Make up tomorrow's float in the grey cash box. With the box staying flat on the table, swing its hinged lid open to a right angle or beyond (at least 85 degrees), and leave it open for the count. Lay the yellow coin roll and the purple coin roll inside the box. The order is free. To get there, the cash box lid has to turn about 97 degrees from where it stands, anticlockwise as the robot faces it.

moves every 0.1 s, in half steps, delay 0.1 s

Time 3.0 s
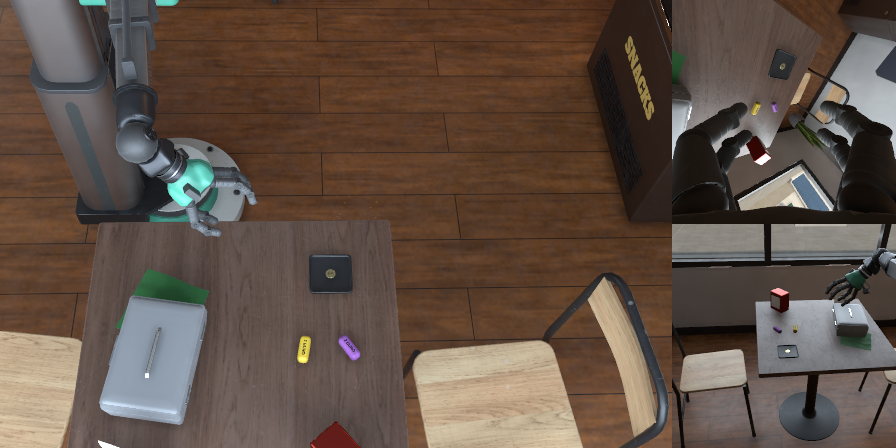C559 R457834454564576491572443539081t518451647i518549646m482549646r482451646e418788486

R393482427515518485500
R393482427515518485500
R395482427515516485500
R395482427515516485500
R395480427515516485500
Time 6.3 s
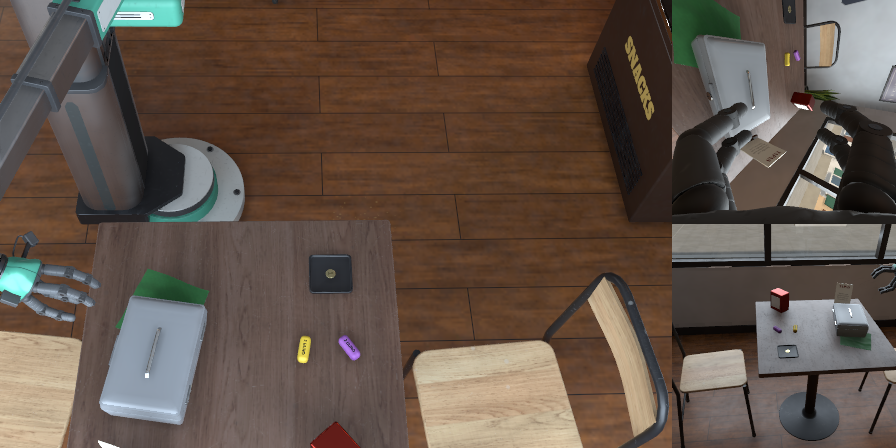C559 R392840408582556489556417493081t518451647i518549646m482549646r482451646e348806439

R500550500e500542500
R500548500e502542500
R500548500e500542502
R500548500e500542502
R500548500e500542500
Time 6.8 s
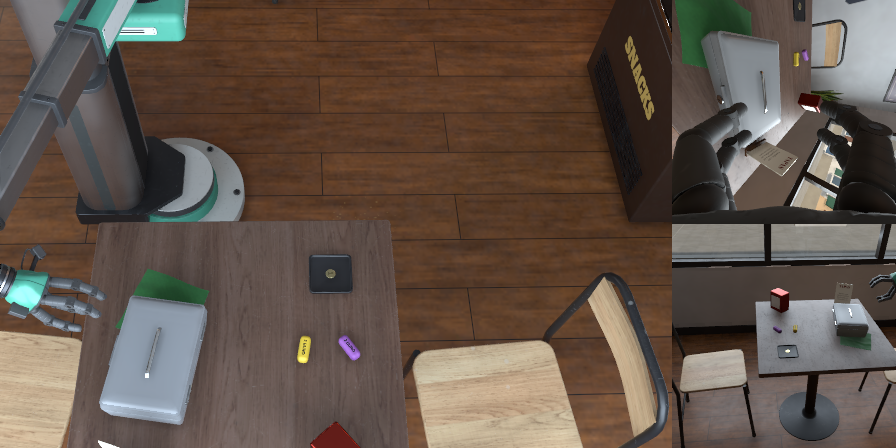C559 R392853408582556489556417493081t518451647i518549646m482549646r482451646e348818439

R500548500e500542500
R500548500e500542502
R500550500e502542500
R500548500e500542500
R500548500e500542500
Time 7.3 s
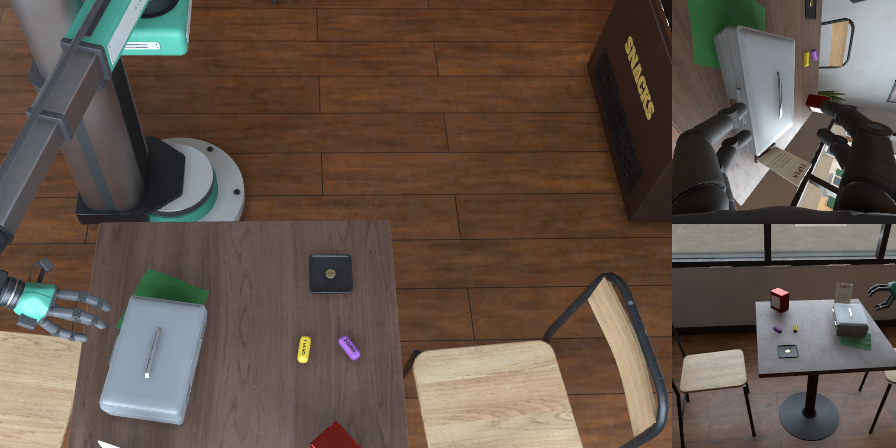C559 R392865408582556489556417493081t518451647i518549646m482549646r482451646e348831439

R500548500e500542500
R500550500e502542500
R500550500e500542500
R500548500e500542500
R500546500e500542502
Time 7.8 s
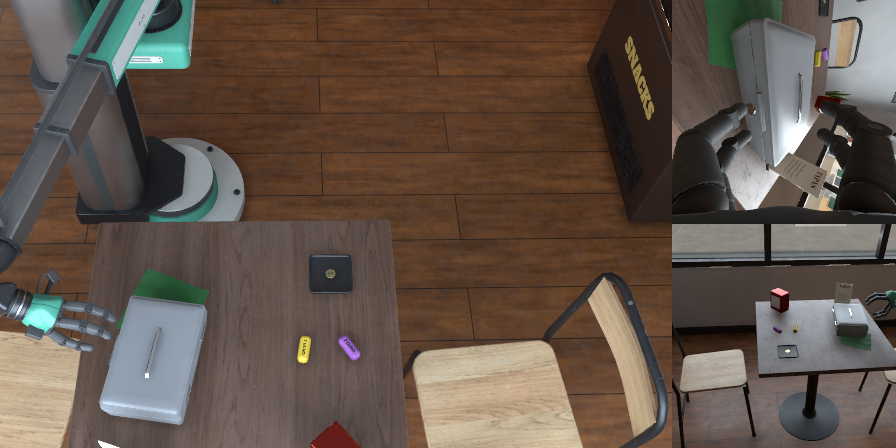C559 R392878408582556489556417493081t518451647i518549646m482549646r482451646e348843439

R500542500e498542502
R500536500e496542502
R500526500e496530502
R500514500e498516502
hold
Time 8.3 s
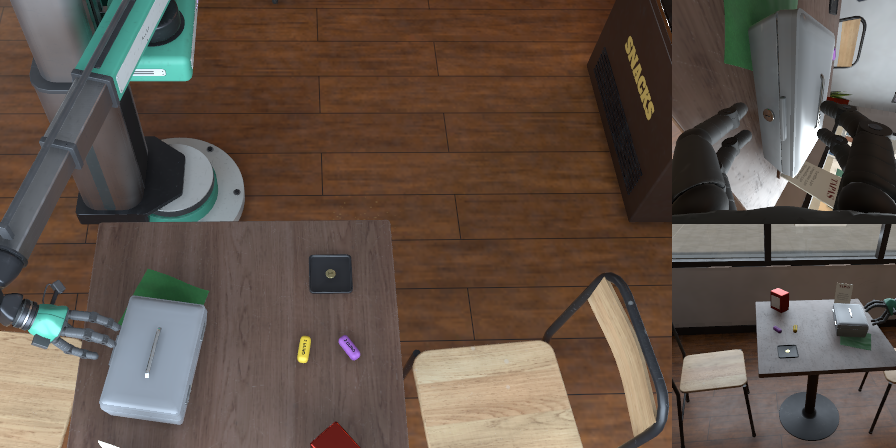C559 R392888408583555489554416493081t518451647i518549646m482549646r482451646e348854439

hold
R502500498
R519508489500502504500
R537514480502502508500
R543514480502500508500
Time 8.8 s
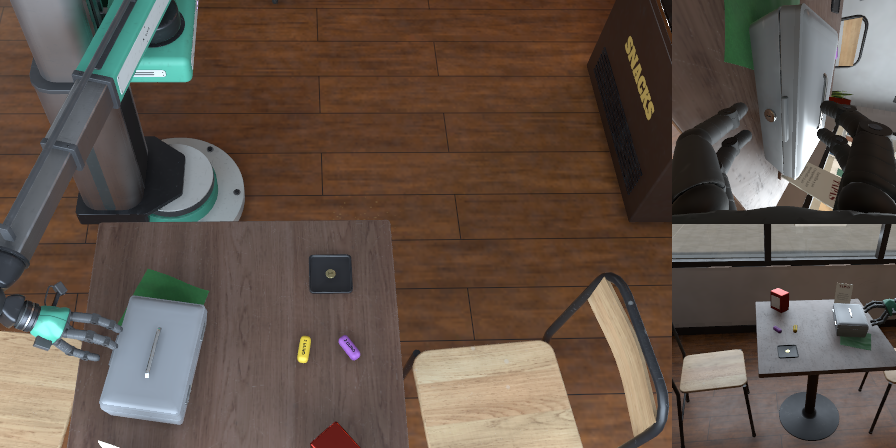C559 R394889407582556488555417492081t518451647i518549646m482549646r482451646e350855439

R537510486500500506500
R526506493
R520502497
R510502498
R504502498
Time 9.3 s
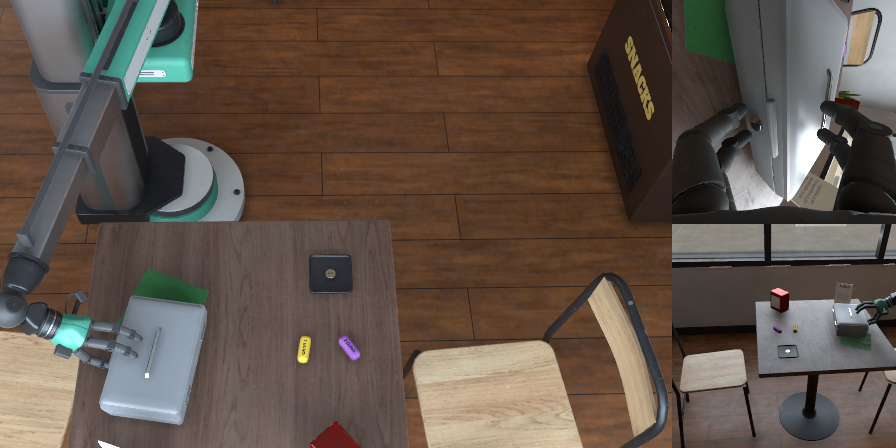C559 R403892404579560489559420492081t518451647i518549646m482549646r482451646e359855436

hold
R498486500500500494500
R486422503494500458500
R478354503488500421500
R502348500488500421500
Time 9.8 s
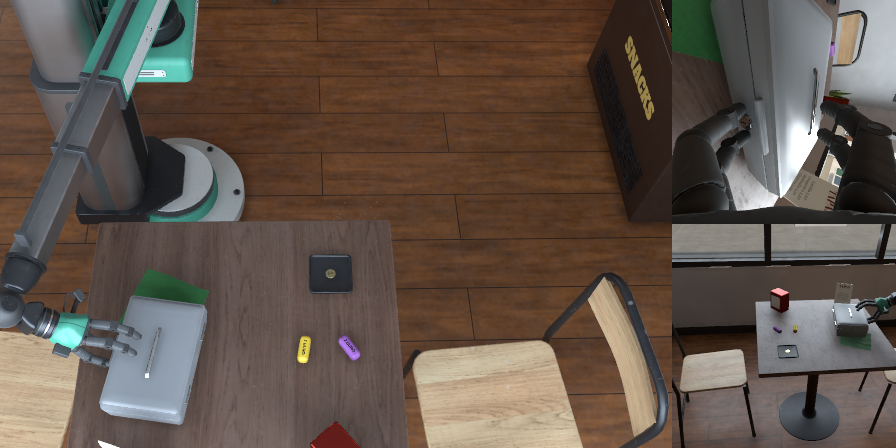C559 R402884404587548487548412493084t518449646i518549646m482549646r482449646e354855436

R536378496491500440500r500504500
R560404491492500454500t500503500r500504501
R573420489494500460500t500503500
R579436490496500468500r500503501
R581452488497500476500
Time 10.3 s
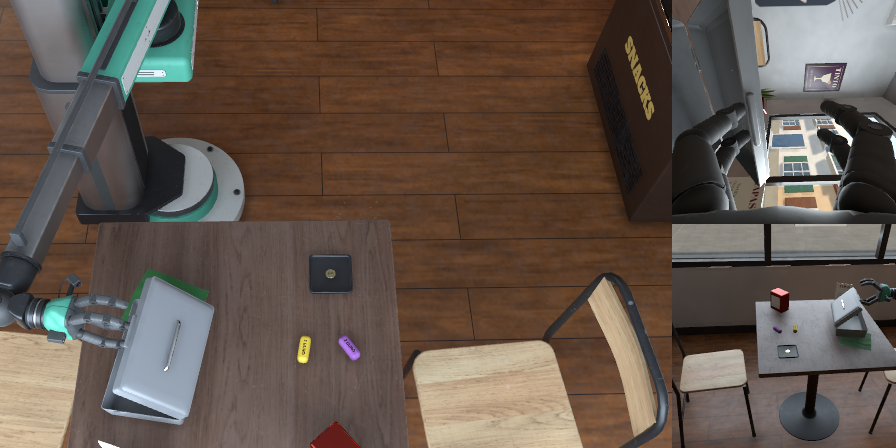C559 R412852402599495486495400501082t518450646i518549646m482549646r482450647e357855436

R579468488497500484500t500502500
R577482490498500490500r500501500
R566492491t500500501
R555500491t500499500r500500499
R544506492500500502500r500499500
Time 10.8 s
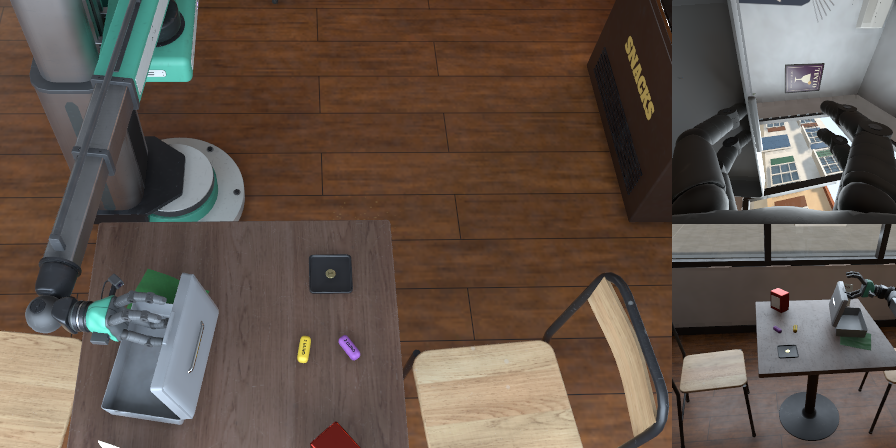C559 R433844400597482486482402502080t518452647i518549646m482549646r482452647e376855433

R540508494500500504500
R526506497r500499500
hold
hold
hold
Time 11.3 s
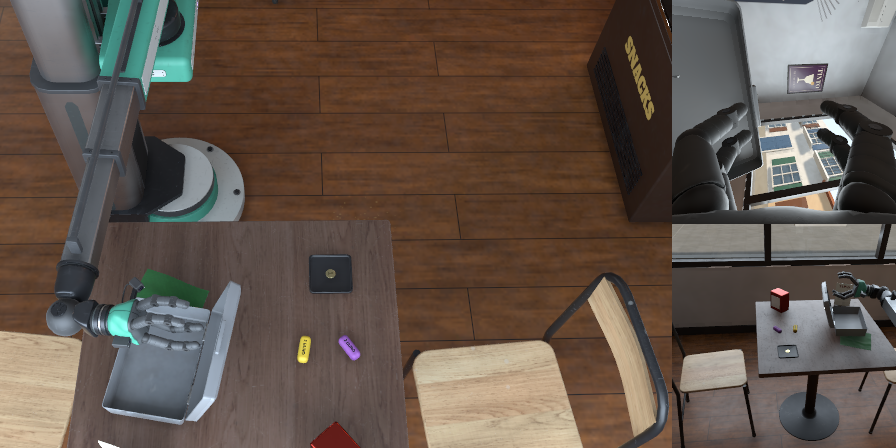C559 R442845398598484486484401503081t518451646i518549646m482549646r482451647e384855432

hold
hold
hold
R498500500
hold
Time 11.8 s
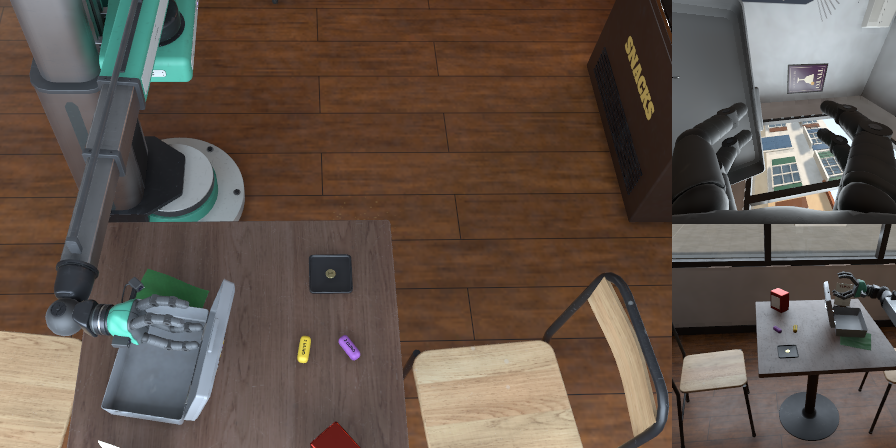C559 R442845398598484486484401503081t518451646i518549646m482549646r482451647e383855432

hold
hold
hold
R500496500
R500482500e500482500
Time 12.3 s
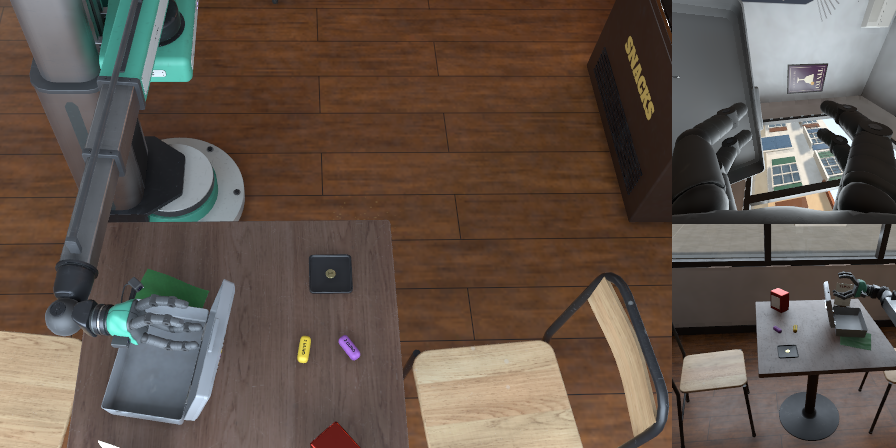C559 R442845398598484486484401503081t518451646i518549646m482549646r482451647e383855432

R500464500e500464500
R500450500e500456500
R500450500e500456500
R500456500e500456500
R500468500e500464500
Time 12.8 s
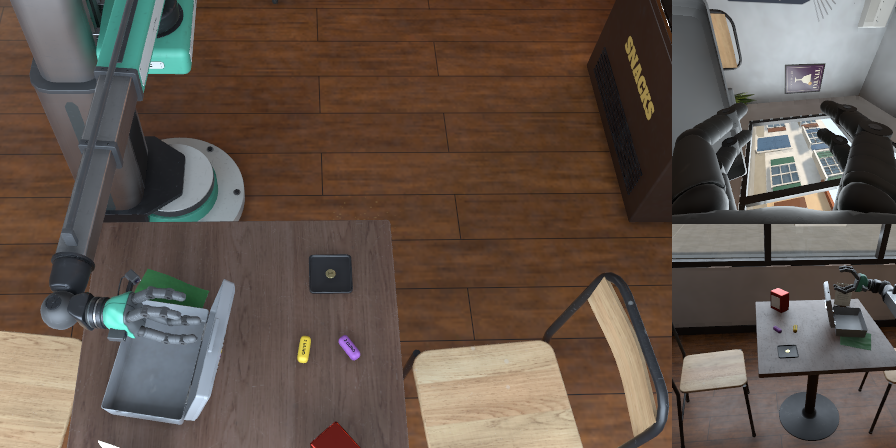C559 R441835398598483486483401503081t518451646i518549646m482549646r482451647e383846432

R500484500e500482500
hold
hold
R533496522492506498500t500504500i500495500m500495500r500504500
R570492543486512497500t500505500i500492500m500492500r500507500
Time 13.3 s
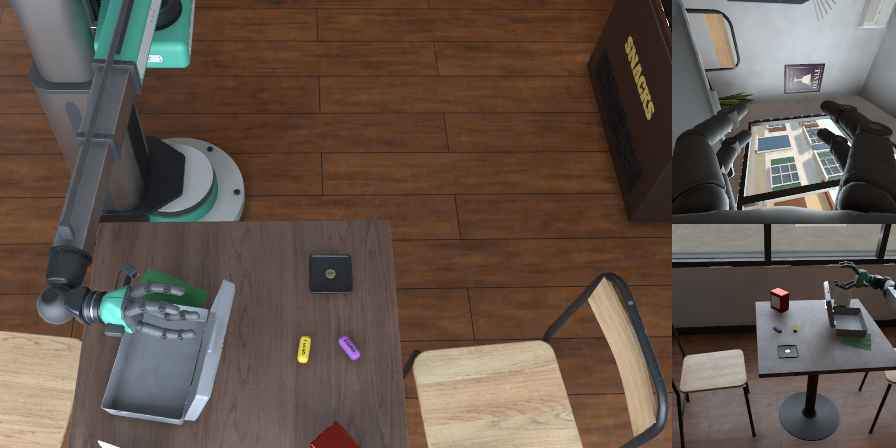C559 R442831398598484486484401503081t518451646i518549646m482549646r482451647e383841432

R591490556482514499500t500516499i500477498m500477498r500523498
R595492559478514499500t500501500i500496500m500496500r500504500
R601496561476516503500t500498500i500503500m500503500r500497500
R603504559478518507500i500510501m500510501
R604514553477516513500t500498500
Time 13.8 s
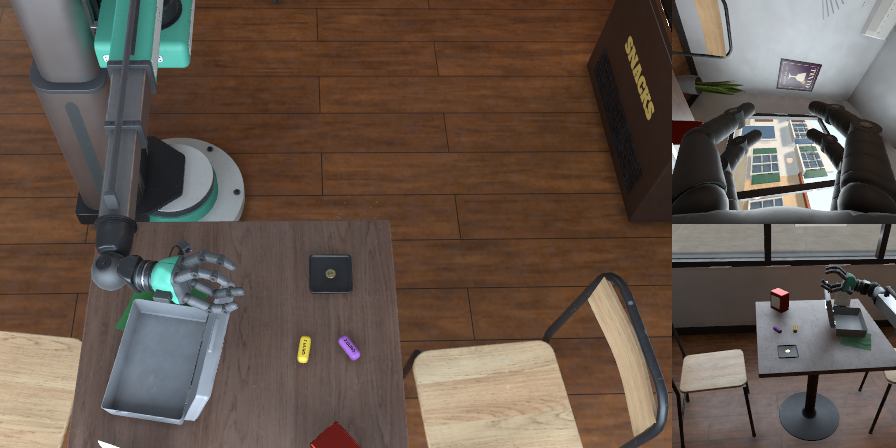C559 R465829413595480477485404523063t518458646i518538646m482538646r482462646e406841452

R602526545477516521500
R596540535477514529500
R589554524478512537500
R578572508482510543500
R568584497486506549500
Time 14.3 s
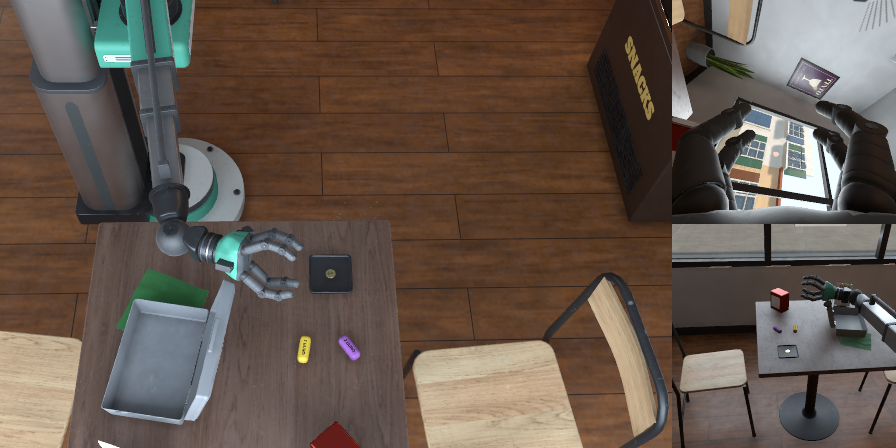C559 R493838424594495466511411544071t518456646i518544647m482544647r482456646e430841469

R559594487489502554500
R551598482491500556500
R543598480493498558500
R537596478497496558500
R535594476501494556500
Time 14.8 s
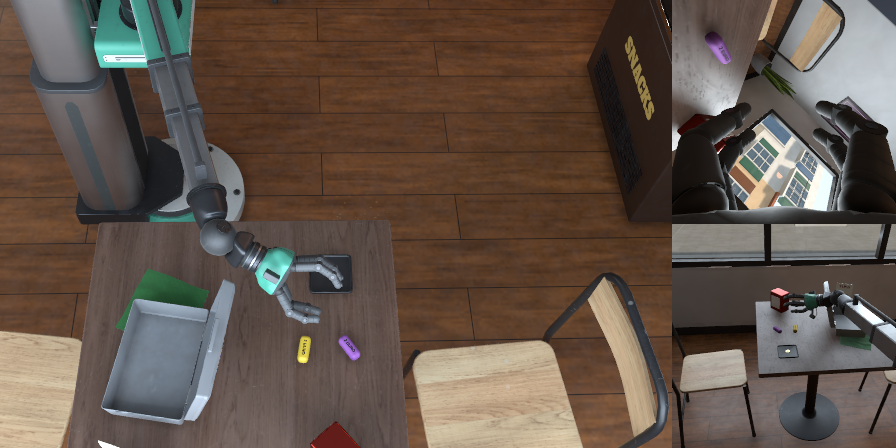C559 R508864421585537463552433553071t518456646i518544647m482544647r482456646e449841467

R533588476503494556500
R527578479504492552500
R523564483506492546500
R517548487506494536500
R512534491505496528500
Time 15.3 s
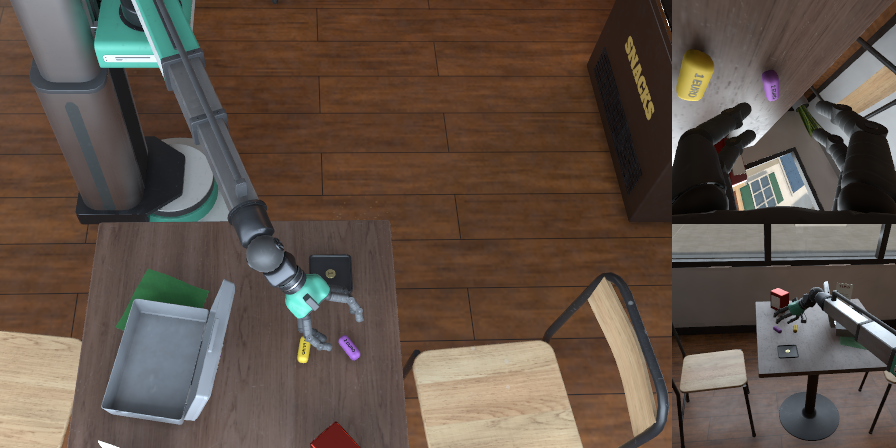C559 R516887415560574469574464557071t518456646i518544647m482544647r482456646e470841457

R506520496503498516500
hold
R500502500
hold
hold
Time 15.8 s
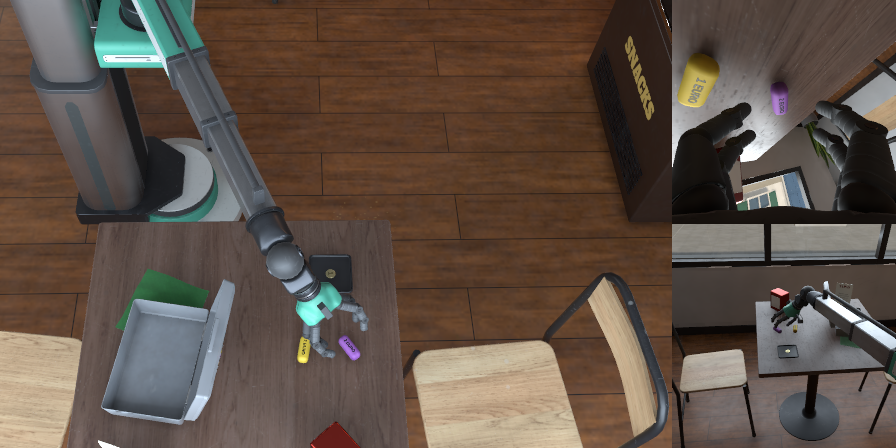C559 R518892414550582472577473558071t518456646i518544647m482544647r482456646e477841454

hold
hold
R506514498505498512500t500504500i500496500m500496500r500504500
R512526495511498525500t500512500i500488500m500488500r500512500
R518532491515496531500t500512500i500488500m500488500r500512500
R516532491516496535500t500512500i500488500m500488500r500512500
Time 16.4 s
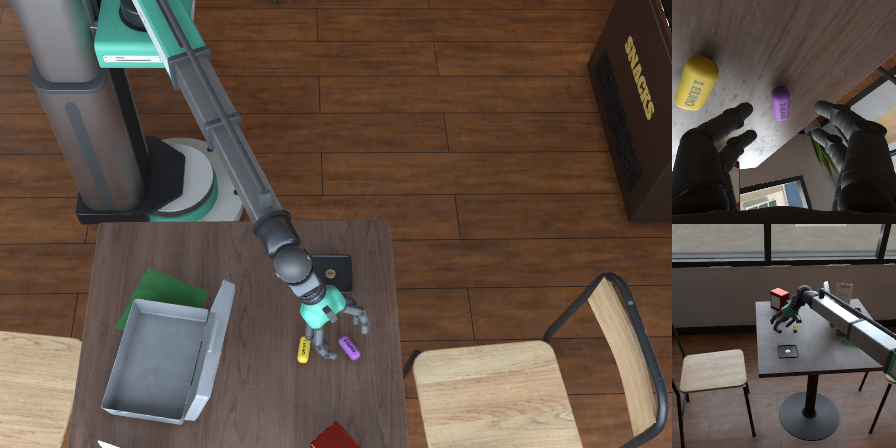C559 R519895413542587476579478557064t518460646i518540647m482540647r482459646e482841451

R516530491514496537500t500512500i500488500m500488500r500512500
R514522491514496537500t500512500i500488500m500488500r500512500
R508514494516496533500t500512500i500488500m500488500r500512500
R506510496517498527500t500503499i500495499m500495499r500504499
R502506496515500521500t500513495i500481493m500481493r500519493
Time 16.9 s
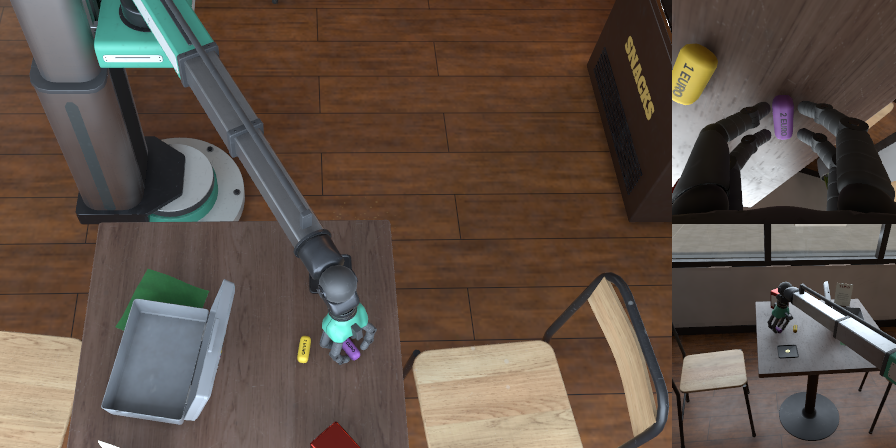C559 R522902412512599491581496559027t518479647i518522647m482522647r482478647e503841439

R502502498513500515500t500501500i500498500m500498500r500503500
R500500498508500508500t500513496i500482494m500482494r500517494
Rt500524489i500467483m500468484r500532484
Rt500531483i500458473m500458474r500541475
Rt500529484i500460475m500461476r500539477
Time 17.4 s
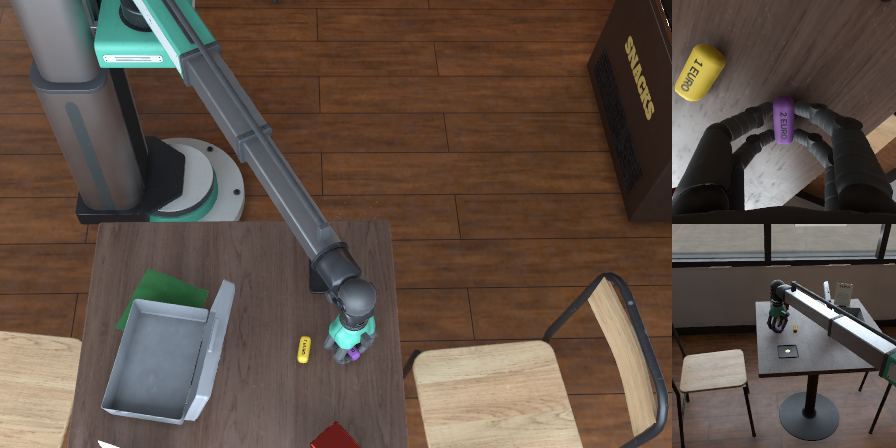C559 R522903411500600500581500559018t518483646i518517646m482517646r482483645e510841433

Rt500527486i500462478m500463478r500536479
Rt500526487i500464479m500464479r500535480
Rt500525487i500465480m500465480r500534481
R498498504496500490500r500534482
R494496506489502477500t500524488m500466481r500533482
R486490509484504467500
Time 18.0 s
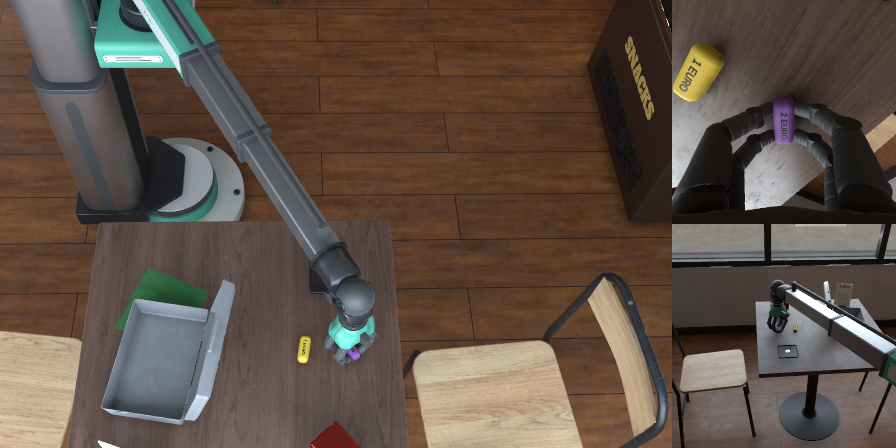C559 R522903411503600499581498559017t518484646i518517646m482517646r482483645e508841434

R483484511480504459500
R479472515480504455500
R479462517478504453500
R473452519480504453500
R467444524480506453500
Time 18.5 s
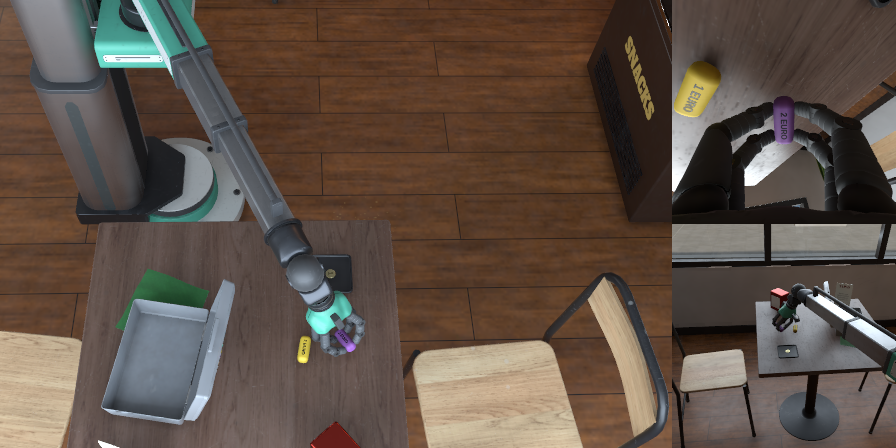C559 R518896414539590481579478558017t518484646i518517646m482517646r482483645e484841449

R457440530482508455500
R450436536486508455500
R442438543490510459500
R432444549494510464500
R421454554499510470500
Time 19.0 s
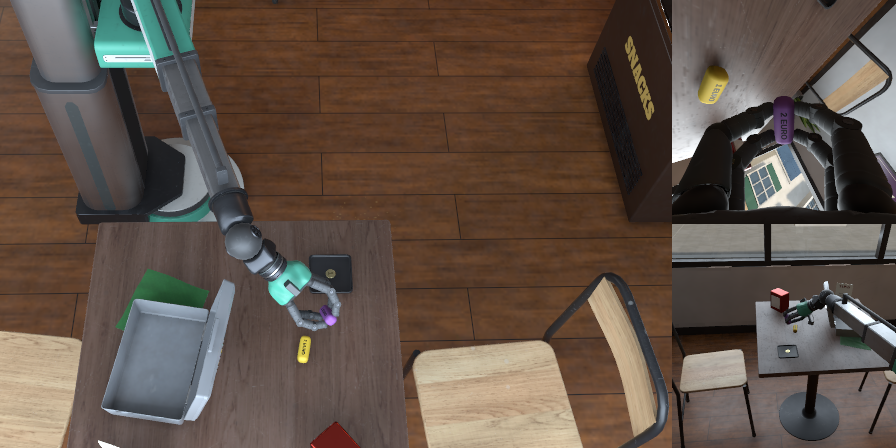C559 R507879423570562465569455557017t518484646i518517646m482517646r482483645e455841468

R411464558503510476500
R403474558507510480500
R395484553511508484500
R390492545515508489500
R386498535516506491500
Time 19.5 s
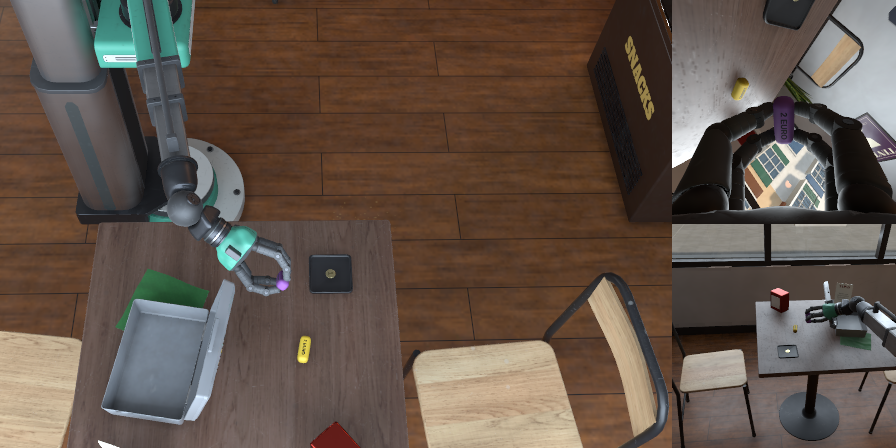C559 R481870438579547460562438548017t518484646i518517646m482517646r482483645e428841487

R385504521518506493500
R386510507518506497500
R394514487520504499500
R407518470522502501500
R422526446524504505500
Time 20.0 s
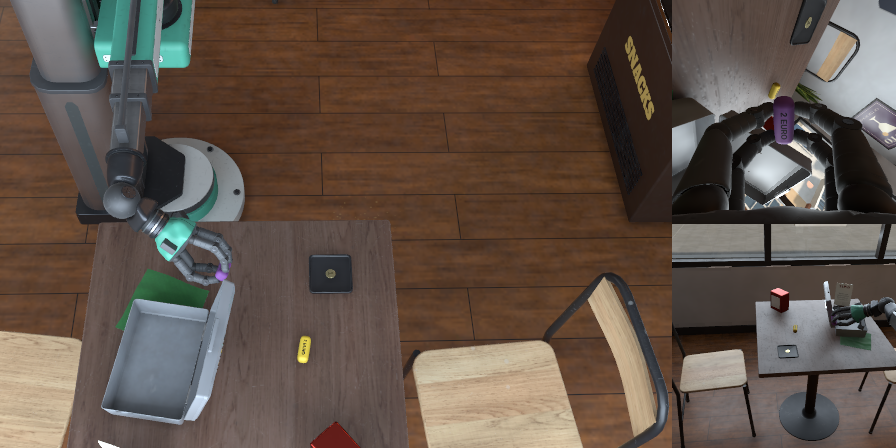C559 R450871442579549464560427533017t518484646i518517646m482517646r482483645e401841489

R433532431526504509500
R446540423527506515500
R454546424529506519500
R465554436531508527500
R474562453530510535500
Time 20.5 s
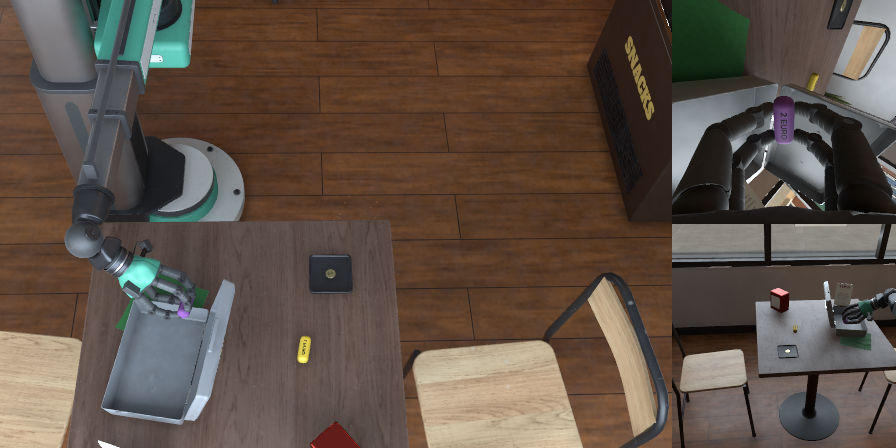C559 R432881424572565475569429512017t518484646i518517646m482517646r482483645e389841464

R483560475528508541500
R488556491526508545500
R494544500522506543500
R496532502516504537500
R498522502513504531500
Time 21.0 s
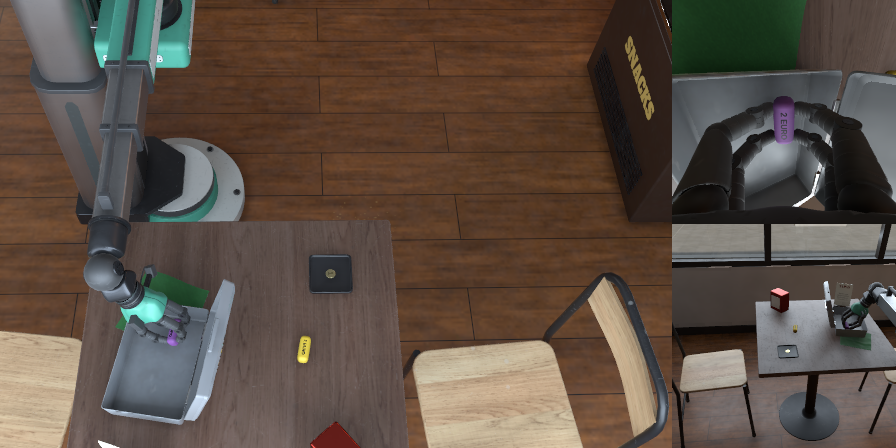C559 R426897418540591491591460490017t518484646i518517646m482517646r482483645e402841448

R500514502509504524500
R500508502505502514500
hold
hold
hold
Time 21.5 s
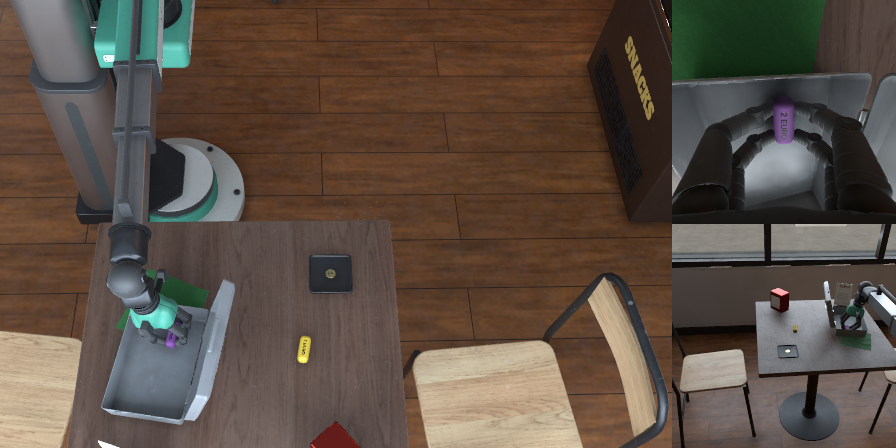C559 R426901418522598497597478486017t518484646i518517646m482517646r482483645e410841445

hold
hold
R502500500
hold
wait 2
R500500500500500498500t500515493i500477490m500478490r500521491
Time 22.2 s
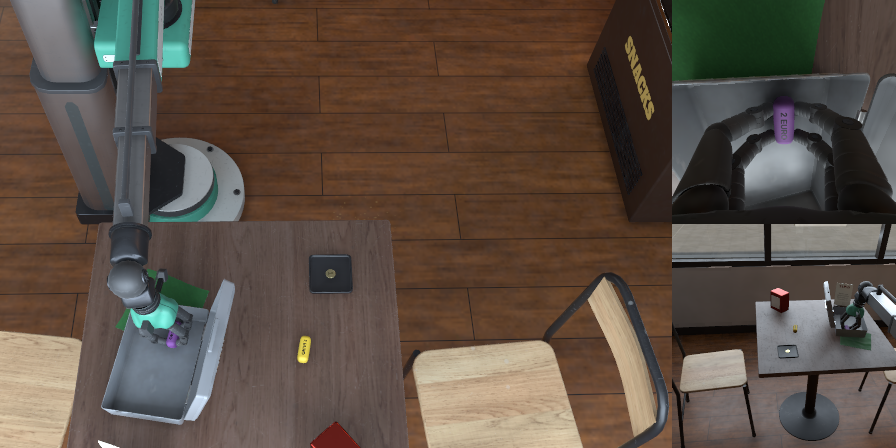C559 R426901418522598497596478486017t518484646i518517646m482517646r482483645e411841445

R500500500500500496500t500503499i500496499m500496499r500504499
R500498500498500496500t500499500i500501500m500501500r500499500
R498496500496500494500t500498500i500502500m500502500r500498500
R498492500489498487500t500497500i500503500m500503500r500497500
R498484500479498479500t500494500i500506500m500506500r500494500
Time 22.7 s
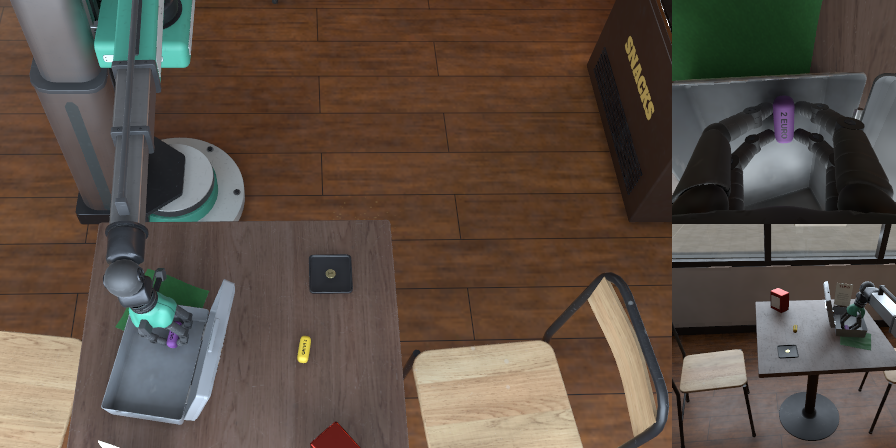C559 R426900418527596494595473487023t518481646i518520646m482519646r482480646e409841446

R496472502469496473500t500484500i500516500m500517500r500485500
R496460504461496468500t500478500i500523500m500523500r500478501
R498450510459496468500t500482500i500519500m500519500r500481501
R503442516457498468500
R513438527459500470500t500496500
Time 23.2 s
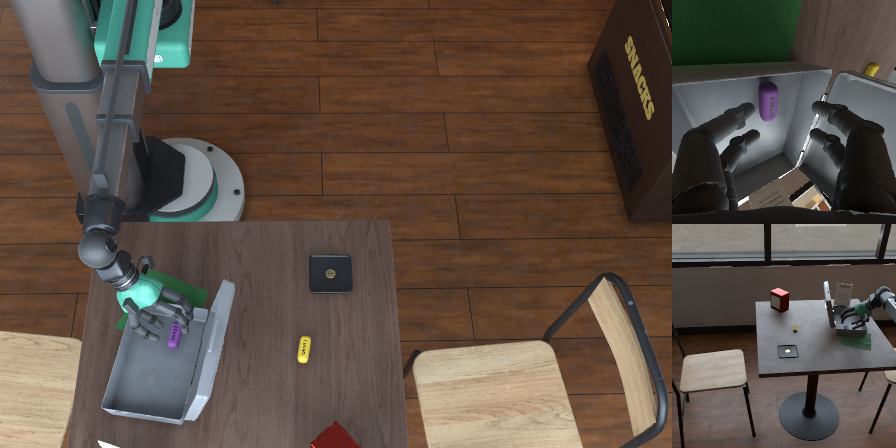C559 R426889419552579467584446504067t518458646i518541647m482541646r482459647e396841462

R524438541465502474500
R542446554471506477500
R555452565479510479500
R569462567487512481500
R579472564493512484500
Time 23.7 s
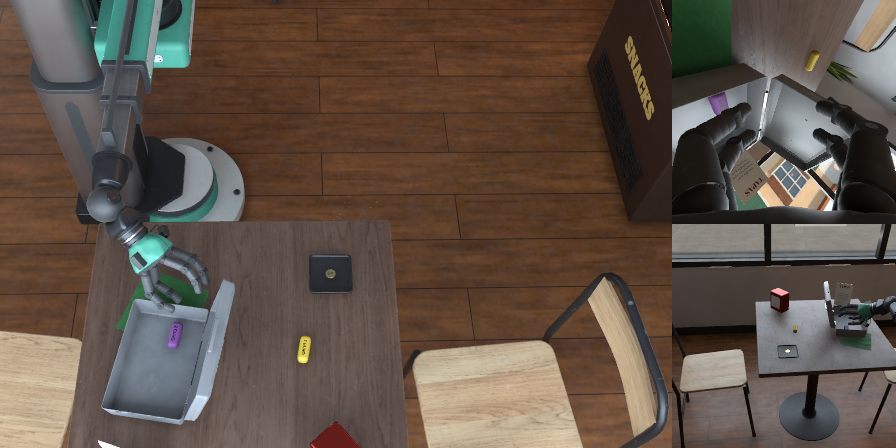C559 R437874432564554445571431516071t518456646i518544647m482543646r482457647e396841488

R594480548497510486500
R603486531499510488500
R606492507500508494500
R607498489500506498500
R602506467502504502500
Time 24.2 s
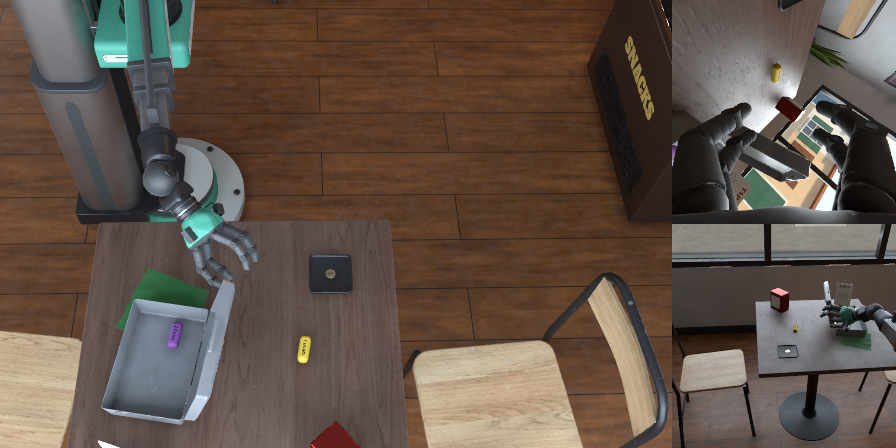C559 R464869441563547438566425511071t518456646i518544647m482543646r482457647e418841504

R594514450504502508500
R581526440507500516500
R567538439511500521500
R553550440517498525500
R541556446523498527500
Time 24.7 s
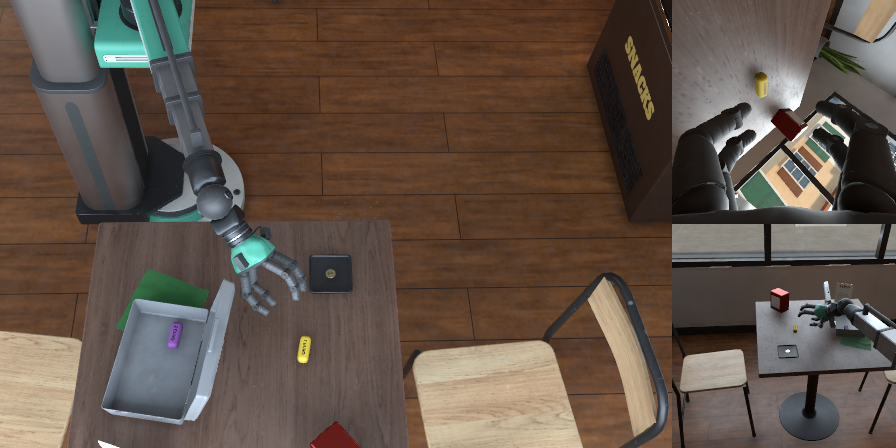C559 R487877426555558441575434505071t518456646i518544647m482543646r482457647e443841489

R530554455527498527500
R520548467525498525500
R513540477521498521500
R511530484517498517500
R504516490
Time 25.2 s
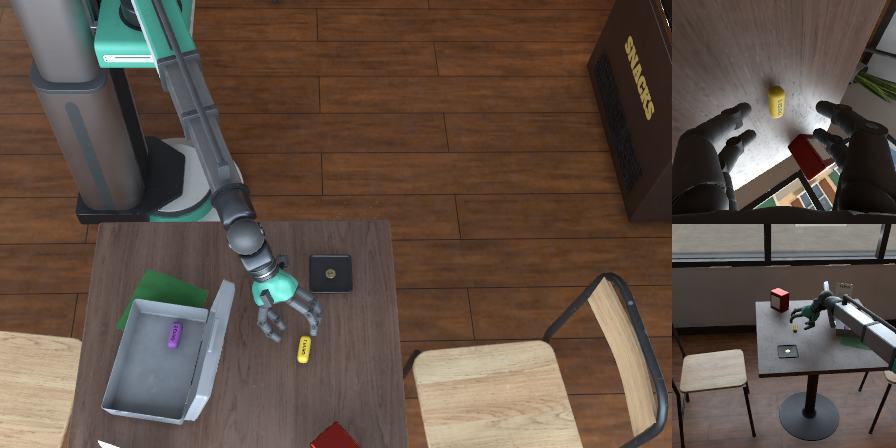C559 R493891417540581457588453494071t518456646i518544647m482544646r482457647e459841468

R500506496504500502500
hold
hold
hold
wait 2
R508512492503500512500t500509500i500492500m500491500r500508500
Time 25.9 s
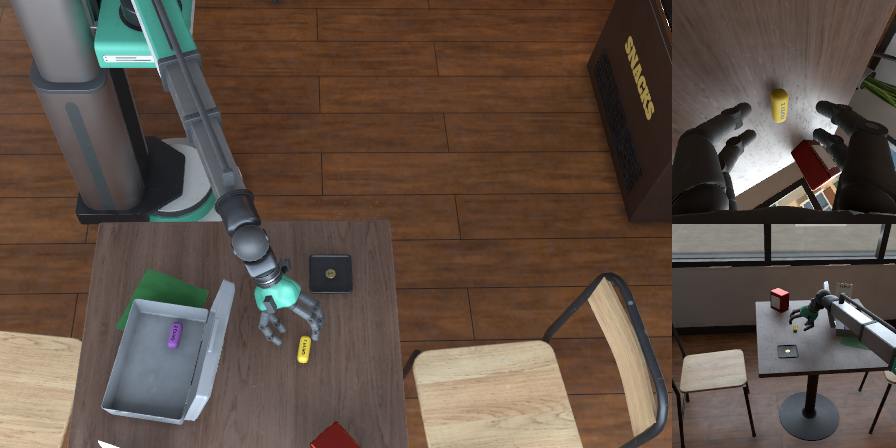C559 R494892416538583459589455493071t518456646i518544647m482544646r482457647e461841464

R515524487511500525500t500512500i500488500m500488500r500512500
R519530479517500531500t500512500i500488500m500488500r500512500
R515530479520500533500t500512500i500488500m500488500r500512500
R513528481524500533500t500511500i500488500m500488500r500513500
R507522484529498531500t500511500i500488500m500488500r500513500
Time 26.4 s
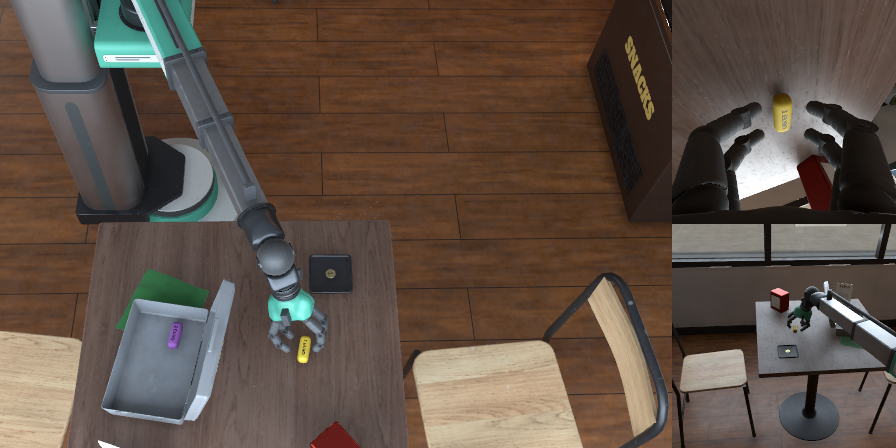C559 R496898413519593469597477490046t518469646i518532647m482531646r482469647e475841454

R502514490529498523500t500511500i500488500m500488500r500512500
R500510494529500513500t500507498i500489497m500489497r500512496
R500504496526502507500t500502500i500497500m500498500r500504499
R500502496520502505500t500505498i500491497m500491497r500510497
R500500498512502503500t500516494i500478491m500478491r500523491
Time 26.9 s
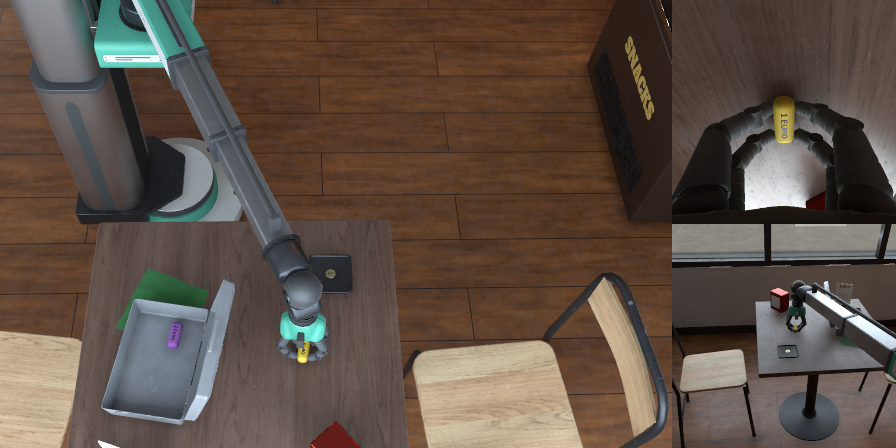C559 R497902411501600495599499487021t518481646i518519646m482519646r482482646e486841437

Rt500527487i500463480m500463480r500537480
Rt500530484i500459475m500459475r500541475
Rt500527485i500461477m500461477r500539477
Rt500525487i500464480m500464480r500536480
Rt500523488i500466481m500466481r500534481
R500500500498500500500t500522489i500467483m500467483r500533483
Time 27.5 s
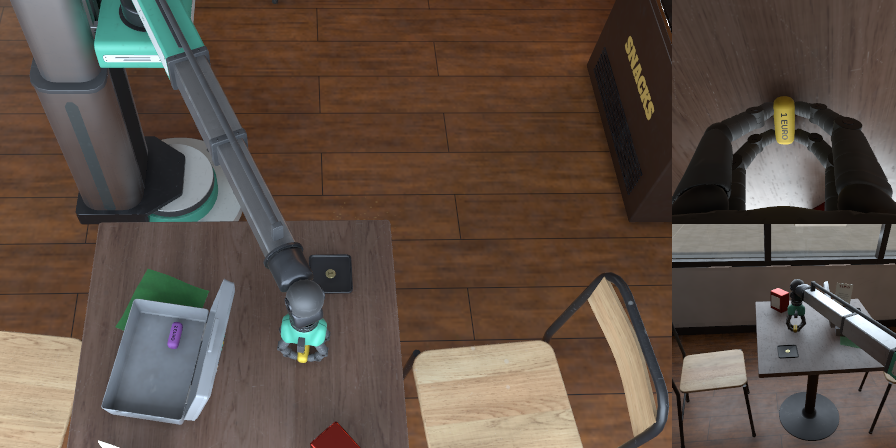C559 R497903411499600500599501486017t518484646i518517646m482517646r482484646e487841433

R498500504486500499500i500468483r500532483
R496496510474502499500
R491490514464504500500
R489484516456506500500
R487474517452506498500
